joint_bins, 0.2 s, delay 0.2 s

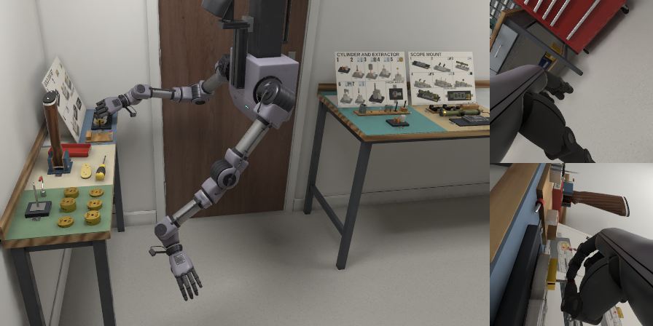R joints 8 49 94 91 -27 -101, 626 -482 835, 88 -23 -42, 37 88 29, 0, tips 16 35 108, 21 54 110, 5 44 66, -12 42 59, -28 39 53. L joints 32 3 25 127 76 -77, 449 371 451, -22 27 -94, -7 -96 -26, 96, tips 15 12 123, 26 -105 124, 5 -106 125, -16 -106 122, -40 -102 103. Torso joints 295. Base. Camera 801 1539 1655, -39 -79 -47, -91 41 6

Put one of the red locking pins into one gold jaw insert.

128 127 126 130 128 125 0 128 129 128 128 128 128 128 128 127 128 128 128 128 128 128 127 128 130 128 128 127 255 128 128 128 128 128 128 128 128 128 128 128 128 128 128 128 128 128 128 128
